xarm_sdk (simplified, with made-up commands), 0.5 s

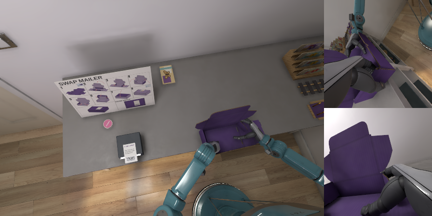R 514 -89 827, 39 83 -40, 90 -26 34, 81, tips 19 -1 124, 21 95 126, 4 95 125. L 473 109 831, 33 17 -93, 2 98 19, 30, tips 16 -40 125, 21 -83 125, 5 -88 125. Base. Camera 386 373 1812, 34 -11 -93, -31 -95 0
right.set_servo_cartesian([514.3, -89.3, 827.3, 139.5, -58.6, 110.0])
right.set_gripper_position(720)
right.move_thumb(18.7, -1.2, 124.3)
right.move_index(21.2, 95.0, 125.5)
right.move_middle(4.4, 95.2, 125.2)
left.set_servo_cartesian([473.2, 109.0, 831.3, 168.4, 18.9, 174.8])
left.set_gripper_position(270)
left.move_thumb(15.6, -39.9, 124.9)
left.move_index(21.3, -83.2, 125.5)
left.move_middle(4.5, -87.7, 125.2)
base.move(0.0, 0.0, 0.0)

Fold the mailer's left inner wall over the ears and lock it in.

right.set_servo_cartesian([514.9, -91.5, 814.2, 139.6, -56.4, 110.0])
right.set_gripper_position(726)
right.move_thumb(-10.5, -2.1, 119.3)
right.move_index(20.2, 94.0, 125.5)
right.move_middle(4.4, 94.9, 125.2)
left.set_servo_cartesian([474.8, 110.6, 830.3, 168.3, 18.9, 174.8])
left.set_gripper_position(82)
left.move_thumb(15.7, -48.2, 122.0)
left.move_index(21.3, -78.2, 125.5)
left.move_middle(4.5, -84.4, 125.2)
base.move(0.1, -0.2, 0.0)
